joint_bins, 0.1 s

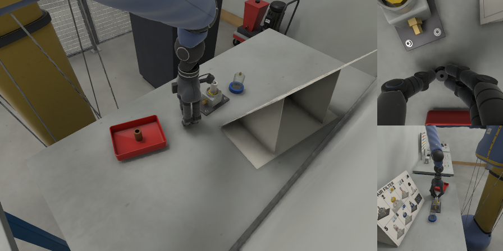R joints 88 9 -121 102 -59 -8 -137, 624 70 25, 0 0 -100, 74 -67 0, 15, tips 0 -18 177, 15 18 178, -15 19 178. Torso joints 900. Camera 854 -369 590, -28 56 -78, 87 49 4

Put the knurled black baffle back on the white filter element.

129 128 128 128 128 128 128 0 128 129 128 128 126 128 128 126 128 128
